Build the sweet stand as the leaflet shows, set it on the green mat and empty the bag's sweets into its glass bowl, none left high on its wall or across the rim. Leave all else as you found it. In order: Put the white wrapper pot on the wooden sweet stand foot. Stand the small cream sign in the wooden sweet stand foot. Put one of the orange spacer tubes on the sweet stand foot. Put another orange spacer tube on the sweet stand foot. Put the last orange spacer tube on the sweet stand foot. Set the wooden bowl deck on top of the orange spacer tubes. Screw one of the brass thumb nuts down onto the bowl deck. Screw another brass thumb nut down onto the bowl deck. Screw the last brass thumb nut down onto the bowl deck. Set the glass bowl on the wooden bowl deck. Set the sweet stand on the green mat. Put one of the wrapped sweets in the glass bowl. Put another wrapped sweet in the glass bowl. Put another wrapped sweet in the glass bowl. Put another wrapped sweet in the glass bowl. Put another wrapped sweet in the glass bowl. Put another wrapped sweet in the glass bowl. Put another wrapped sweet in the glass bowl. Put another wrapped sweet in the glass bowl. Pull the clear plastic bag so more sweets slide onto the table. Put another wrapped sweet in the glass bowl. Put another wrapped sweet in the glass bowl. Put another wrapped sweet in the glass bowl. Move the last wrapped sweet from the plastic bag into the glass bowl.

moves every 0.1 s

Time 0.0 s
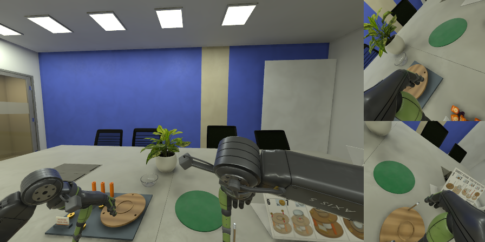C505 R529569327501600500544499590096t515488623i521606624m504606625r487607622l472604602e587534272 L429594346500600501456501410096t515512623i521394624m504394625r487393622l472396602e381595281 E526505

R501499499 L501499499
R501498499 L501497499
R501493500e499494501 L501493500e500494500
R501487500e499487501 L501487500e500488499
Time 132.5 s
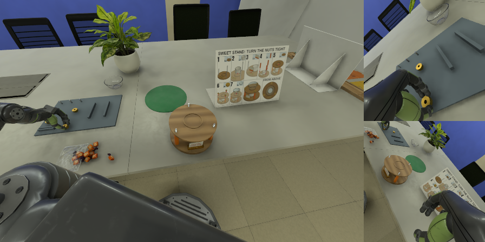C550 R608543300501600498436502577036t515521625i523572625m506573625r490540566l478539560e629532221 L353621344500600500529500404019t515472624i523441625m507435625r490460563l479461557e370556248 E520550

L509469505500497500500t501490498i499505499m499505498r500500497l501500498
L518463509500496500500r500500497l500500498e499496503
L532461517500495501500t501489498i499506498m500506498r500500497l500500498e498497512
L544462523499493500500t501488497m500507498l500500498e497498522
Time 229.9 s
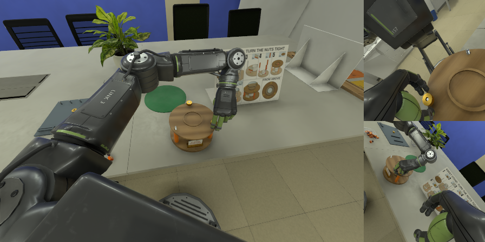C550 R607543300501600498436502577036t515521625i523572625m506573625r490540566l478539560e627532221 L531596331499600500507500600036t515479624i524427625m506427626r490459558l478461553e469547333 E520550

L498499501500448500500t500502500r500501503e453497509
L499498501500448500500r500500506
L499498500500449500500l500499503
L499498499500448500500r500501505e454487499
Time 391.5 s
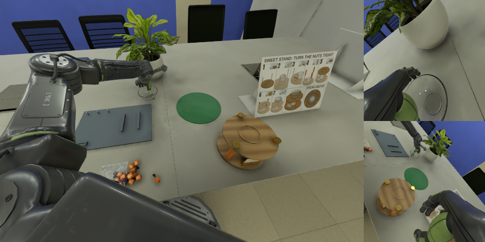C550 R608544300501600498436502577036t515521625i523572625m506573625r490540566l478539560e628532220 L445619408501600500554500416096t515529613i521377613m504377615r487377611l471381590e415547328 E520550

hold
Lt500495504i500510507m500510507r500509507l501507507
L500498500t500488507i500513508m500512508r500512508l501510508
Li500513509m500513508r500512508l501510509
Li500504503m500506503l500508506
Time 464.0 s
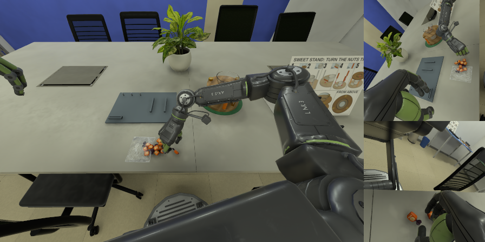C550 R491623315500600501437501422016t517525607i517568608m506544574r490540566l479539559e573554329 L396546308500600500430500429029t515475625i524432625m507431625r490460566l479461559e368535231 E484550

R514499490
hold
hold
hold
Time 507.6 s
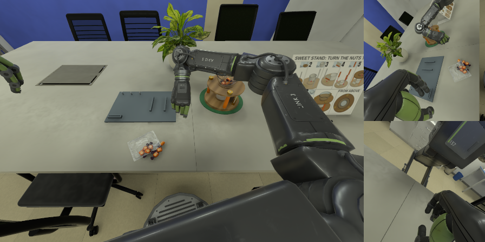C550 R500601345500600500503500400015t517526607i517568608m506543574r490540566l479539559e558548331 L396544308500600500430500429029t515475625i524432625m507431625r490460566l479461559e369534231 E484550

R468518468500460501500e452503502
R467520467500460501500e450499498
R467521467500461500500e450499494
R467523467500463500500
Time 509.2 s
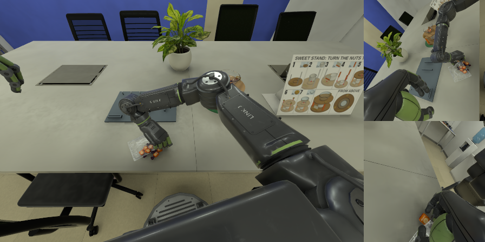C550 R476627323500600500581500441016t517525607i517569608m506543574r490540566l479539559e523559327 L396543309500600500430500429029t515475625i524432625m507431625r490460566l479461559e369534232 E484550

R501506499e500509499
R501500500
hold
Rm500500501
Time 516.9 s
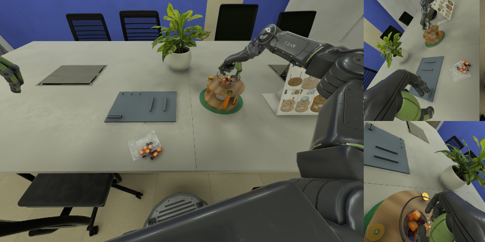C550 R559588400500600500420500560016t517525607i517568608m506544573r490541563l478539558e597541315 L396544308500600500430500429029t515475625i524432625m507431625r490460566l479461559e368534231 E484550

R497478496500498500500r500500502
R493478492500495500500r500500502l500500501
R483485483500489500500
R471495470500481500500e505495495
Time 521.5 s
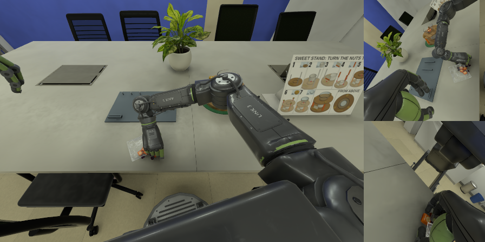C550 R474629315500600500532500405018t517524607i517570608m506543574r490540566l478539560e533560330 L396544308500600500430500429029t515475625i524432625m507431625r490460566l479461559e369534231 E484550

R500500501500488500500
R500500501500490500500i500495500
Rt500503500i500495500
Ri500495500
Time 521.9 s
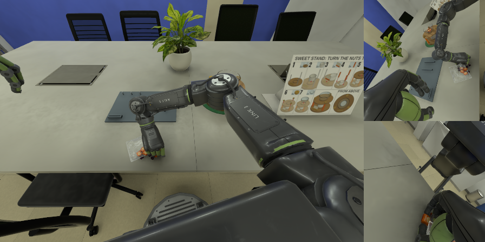C550 R474630315500600500542500409009t517529607i518563608m506543574r490540566l478539560e530560329 L396544308500600500430500429029t515475625i524432625m507431625r490460566l479461559e369534231 E484550

R501499499i500495500
R501499499t500503500i500495500
Rt500501499i500498499
R501498499t501503498i501496498m500500497r500500498l501500498
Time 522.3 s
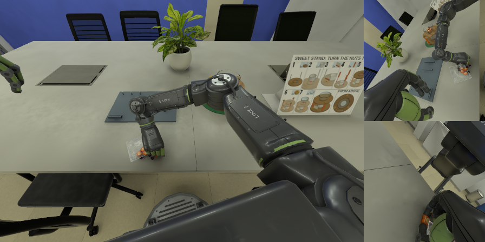C550 R474629315500600500542500409008t517530607i518561608m506543574r490540566l478539560e530560329 L396544309500600500430500429029t515475625i524432625m507431625r490460566l479461559e369534231 E484550

R501489500t501503498r500500497
R501478500500501500500m500500497l501500497
R502471500500505500500m500500497r500500497
R503467502500510500500m500500497l500500498
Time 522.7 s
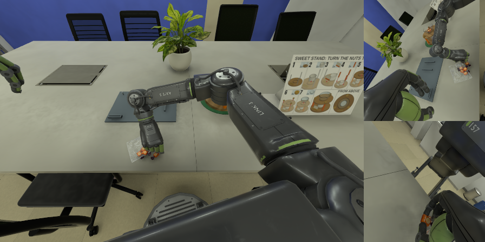C550 R474620315500600500537500407006t518531607i518561608m506543570r490540562l479539557e532556330 L396544308500600500430500429029t515475625i524432625m507431625r490460566l479461559e369534231 E484550

R508457508500519500500m500500497r500501498l500501498e525473504
R515447514500527500500r500501498
R523446521500532500500
R529451527500534500500r500501499l500501499
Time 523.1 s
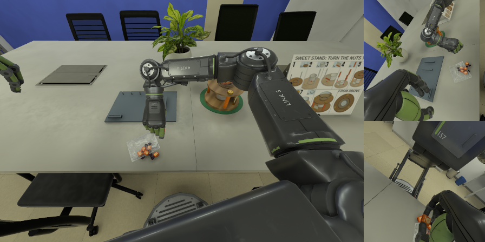C550 R481599322500600500498500400006t518531607i518561608m506543567r490541560l479540555e547544331 L396544308500600500430500429029t515475625i524432625m507431625r490460566l479461559e369534232 E484550

R532458531500534500500
R534465533500534500500
R535472534499534500500
R536476535500535500500
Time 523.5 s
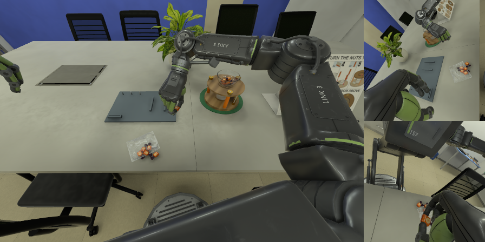C550 R495585337500600500449500414006t518531607i518561608m506543567r490541560l478541554e569537328 L396544308500600500430500429029t515475625i524432625m507431625r490460566l479461559e369534231 E484550

R537480536500535499500
R537483536500534499500
R537486536500534500500
R538488536501534500500
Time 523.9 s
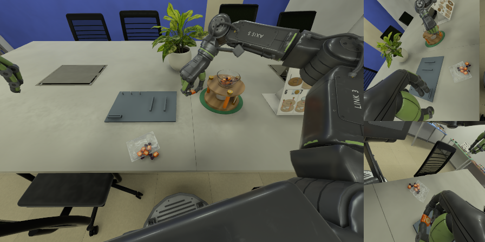C550 R511578353500600499413500451006t518531607i518561608m506543567r490541560l478541554e585535321 L396544308500600500430500429029t515475625i524432625m507431625r490460566l479461559e369534231 E484550

R538490536501534500500
R538492537501534500500
R539494537500534499500e519496486
R539496538500534499500e516494486
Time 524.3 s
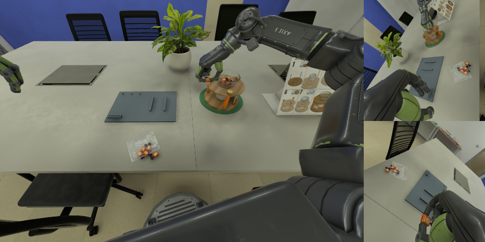C550 R527575369500600499400500501006t518531607i518561608m506543567r490541560l478541554e596535315 L396544308500600500430500429029t515475625i524432625m507431625r490460566l479461559e368534231 E484550

R540499539501534499500e513498489
R541502540501534499500e510501492
R543506542501535500500
R543511542501534500500
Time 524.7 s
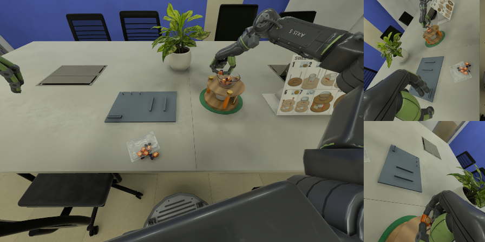C550 R545577387499600500414500550006t518531607i518561608m506543567r490541560l478541554e600534311 L396544309500600500430500429029t515475625i524432625m507431625r490460566l479461559e368534231 E484550

R540518538501530499500
R533521532501525499500
R521523521501519499500
R511522510500513499500
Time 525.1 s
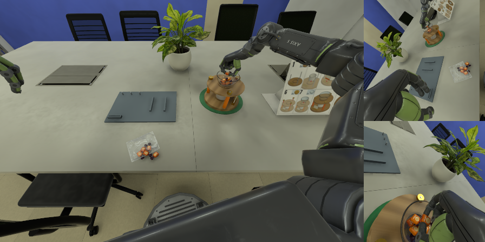C550 R557586399500600500436500577006t518531607i518561608m506543567r490541560l478541554e600537312 L396544308500600500430500429029t515475625i524432625m507431625r490460566l479461559e368534231 E484550

R504513503
hold
R499499499501500500500
hold
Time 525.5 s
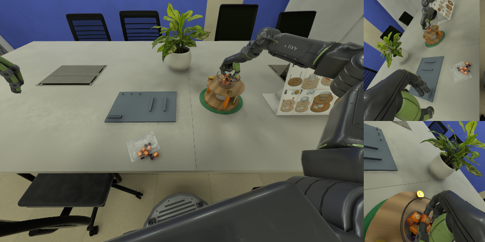C550 R558589400500600500438500579006t518531607i518561608m506543567r490541560l478541554e600538312 L396544308500600500430500429029t515475625i524432625m507431625r490460566l479461559e368534231 E484550

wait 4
R499499498
hold
R500499499
hold
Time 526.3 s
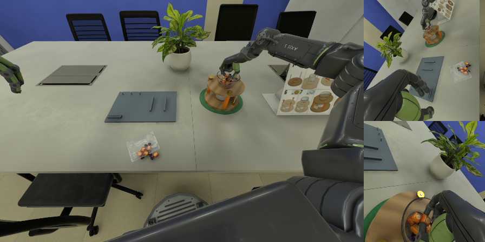C550 R558589400500600500438500579006t518531607i518561608m506543567r490541560l478541554e600538312 L396544308500600500430500429029t515475625i524432625m507431625r490460566l479461559e368534231 E484550

hold
Ri500498499
Rt499500500i500499500
Rt500498500i500502500
Rt500495500i500504499
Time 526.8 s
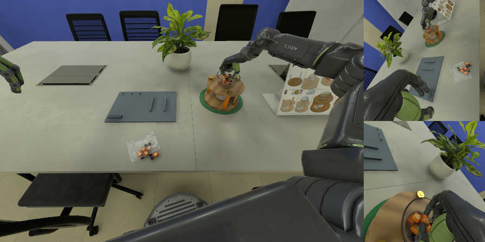C550 R558589400500600500438500579008t518530607i518562608m506543567r490541560l478541554e600538312 L396544308500600500430500429029t515475625i524432625m507431625r490460566l479461559e368534231 E484550

Rt500493501i500507499m500500502r500500502l500499501
Rt499496500i499505500m500500504r500499503l500500502
Rt499499500m500500505r500498503l500500502
Rm500500504r500499503l500500502
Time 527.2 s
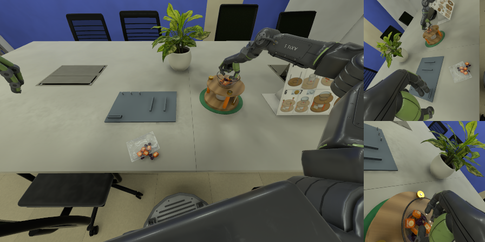C550 R558589400500600500438500579016t517525607i517568608m506543572r490540563l478541556e600538312 L396544308500600500430500429029t515475625i524432625m507431625r490460566l479461559e368534231 E484550

R500493499m500500503
R500483499t500501500r500500502l500500502
R497477496500497500500r500500502
R492478491500492500500
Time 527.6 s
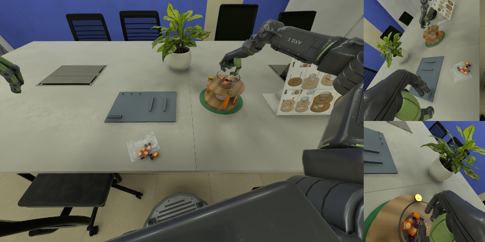C550 R557582399500600500436500577015t517526607i517568608m506543574r490540565l478540558e600536312 L396544308500600500430500429029t515475625i524432625m507431625r490460566l479461559e368534231 E484550

R483486480500483500500l501499502
R471495468500472500500
R465503461500465500500
R463508459500461500500e497504504
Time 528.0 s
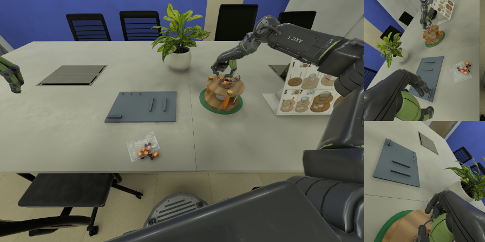C550 R544581386500600501410500543014t517526607i517568608m506543574r490540566l479539560e601537311 L396544308500600500430500429029t515475625i524432625m507431625r490460566l479461559e368534231 E484550

R464510460499460500500
R465510461499459501500
R467510463499459501500
R468511465499459501500
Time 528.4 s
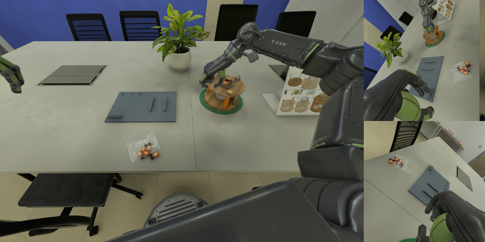C550 R530586370500600501401500484014t517526607i517568608m506543574r490540566l479539560e597539315 L396544309500600500430500429029t515475625i524432625m507431625r490460566l479461559e368534231 E484550

R469511465499459500500
R470511466499460500500
R470511467499460501500
R470511467499460501500e468503516
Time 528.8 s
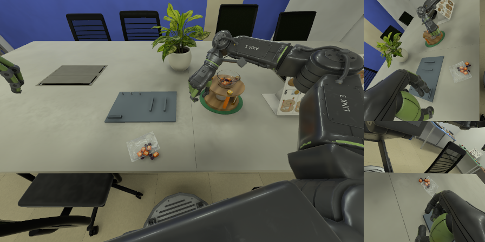C550 R517591355500600500428500431014t517526607i517568608m506543574r490540566l479539560e586541322 L396544308500600500430500429029t515475625i524432625m507431625r490460566l479461559e368534231 E484550

R471512467500460500500e465501515
R472512467500460500500e462503515
R472512468500460500500e461505513
R471512468500460500500e458504511
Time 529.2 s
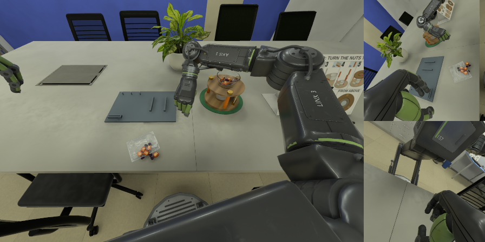C550 R504596342500600501480501402014t517526607i517568608m506543574r490540566l479539560e570542329 L396544308500600500430500429029t515475625i524432625m507431625r490460566l479461559e369534231 E484550

R471513468499461500500e455504509
R471514467499460500500
R471514467500460501500
R470516465500460501500
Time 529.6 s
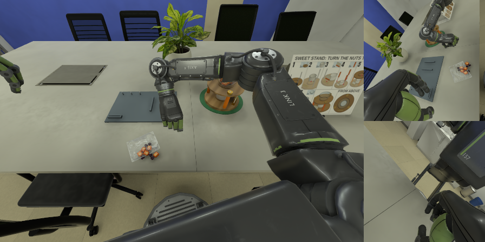C550 R491603328500600500539500408014t517526607i517568608m506543574r490540566l479539560e551544331 L396544308500600500430500429029t515475625i524432625m507431625r490460566l479461559e369534231 E484550

R470517465500461501500
R468518463500460500500
R468520463500461500500
R469523464500463501500e449517486
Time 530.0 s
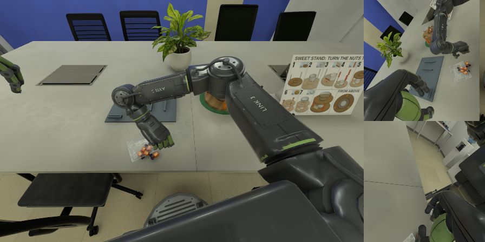C550 R478612312500600500584500445014t517526607i517568608m506543574r490540566l479539560e528548329 L396544308500600500430500429029t515475625i524432625m507431625r490460566l479461559e369534231 E484550

R474524469500468501500e458527486
R481522478500476501500e470531487
R490517487500485500500e483523491
hold
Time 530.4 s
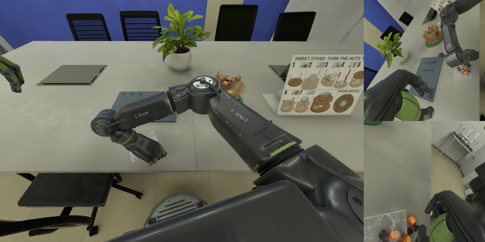C550 R470621304500600500597500474014t517526607i517568608m506543574r490540566l479539560e515559324 L396544309500600500430500429029t515475625i524432625m507431625r490460566l479461559e369534232 E484550

hold
hold
R501499499
hold
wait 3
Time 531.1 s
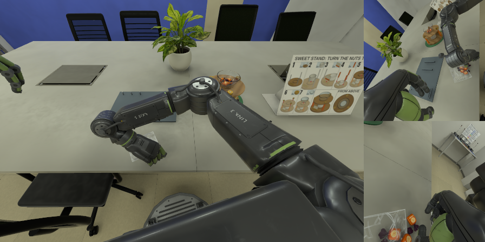C550 R470621304500600500597500474014t517526607i517568608m506543574r490540566l479539560e515560323 L396544309500600500430500429029t515475625i524432625m507431625r490460566l479461559e369534232 E484550

R499503492t500497500i500502500
R496507485500501500500
R494510482
R494513484500501501500e490515493
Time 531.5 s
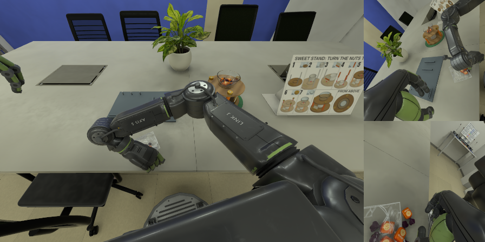C550 R468624299500600500596500473018t517524607i517570608m506543574r490540566l479539560e512562322 L396544309500600500430500429029t515475625i524432625m507431625r490460566l479461559e369534232 E484550

R497515489e497522495
R500514496e498519496
R502508504
R504502510
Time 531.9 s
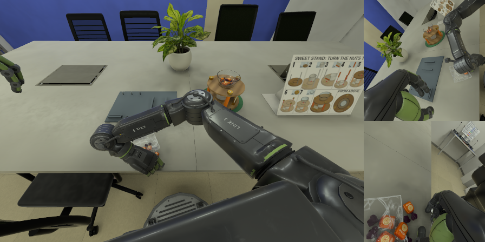C550 R468629298500600500596500473018t517523607i517570608m506543574r490540566l479539560e512568320 L396544309500600500430500429029t515475625i524432625m507431625r490460566l479461559e369534232 E484550

R505499513
R505499513
R505499513
R505499513
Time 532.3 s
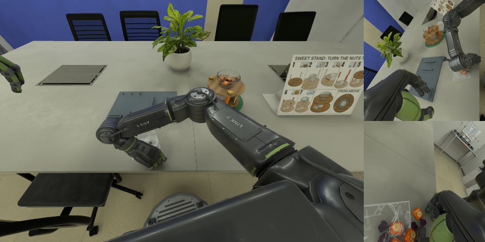C550 R469629304500600500596500473018t517523607i517570608m506543574r490540566l479539560e514567322 L396544309500600500430500429029t515475625i524432625m507431625r490460566l479461559e369534232 E484550

R505499513
R505499512
R504499507
hold
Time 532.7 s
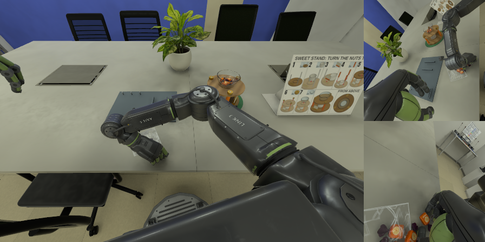C550 R471629308500600500596500472018t517523607i517570608m506543574r490540566l479539560e516567323 L396544309500600500430500429029t515475625i524432625m507431625r490460566l479461559e369534232 E484550

hold
hold
R501500500t500505500i500495500
R501500501
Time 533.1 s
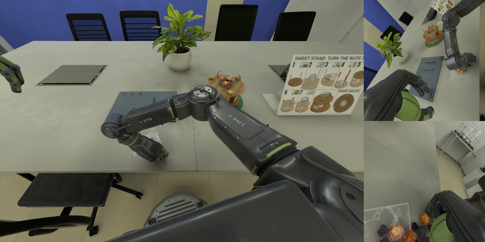C550 R471629309500600500596500473015t517525607i517568608m506543574r490540566l479539560e516567323 L396544309500600500430500429029t515475625i524432625m507431625r490460566l479461559e369534232 E484550

Ri500495500
Rt500503500i500495500
Ri500495500
Ri500495500
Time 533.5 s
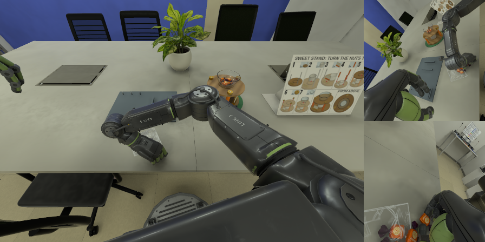C550 R471629309500600500596500473009t517529607i518562608m506543574r490540566l479539560e516567323 L396544309500600500430500429029t515475625i524432625m507431625r490460566l479461559e369534232 E484550

Rt500499499i500499499
Rt500501498i500498498m500500498r500501498l500500498
Rm500500497r500500497
Rt501504499i501497499m500500497l501500497
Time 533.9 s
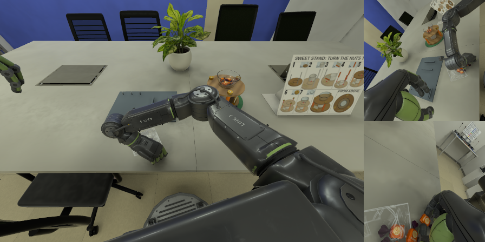C550 R471630309500600500596500473008t517529606i518561607m506543572r490540564l479539558e516567323 L396544309500600500430500429029t515475625i524432625m507431625r490460566l479461559e369534232 E484550

Rm500500497r500500497
Rm500500497r500500497l500500498
Rm500500497l500500498
Ri500497499m500500497r500501498l500500498
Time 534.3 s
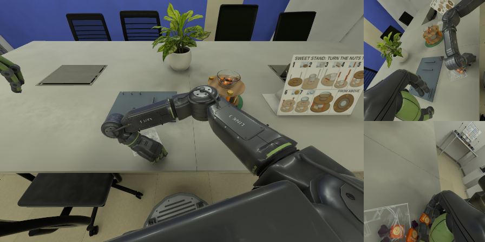C550 R471629309500600500596500473007t518531606i519561608m506543568r490540561l479540555e516567323 L396544309500600500430500429029t515475625i524432625m507431625r490460566l479461559e369534232 E484550

R501498500m500501498l500501498
R501489500
R501479500500501500500
R502471500500506500500
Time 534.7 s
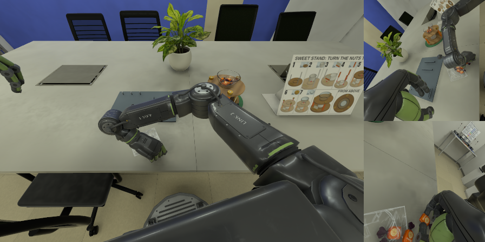C550 R471624309500600500596500471007t518531606i518561608m506544566r490541560l479540554e517564324 L396544309500600500430500429029t515475625i524432625m507431625r490460566l479461559e369534232 E484550

R503468502500513500500
R508459508500521499500t500500499r499501499e515475508
R514452513500529499500e523460510 Le500500501
R520451519500533500500e532450510
